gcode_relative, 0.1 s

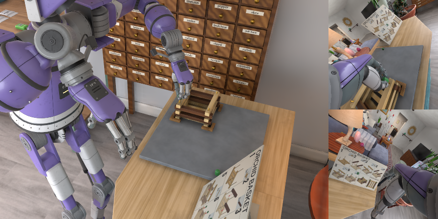R 491 -219 434, 0 0 -100, 100 0 0, 96, tips 15 -12 123, 21 106 124, 4 106 125, -13 107 122. L 310 342 135, 1 1 -100, -91 42 0, 9, tips 15 -35 124, 24 -59 125, 6 -60 125, -10 -42 56. Base. Camera 883 -581 927, -45 64 -63, 81 59 3

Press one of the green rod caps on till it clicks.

T2 G91 G1 X0.4 Y0.3 Z-3.4 A0.0 B0.0 C0.0 S0.0
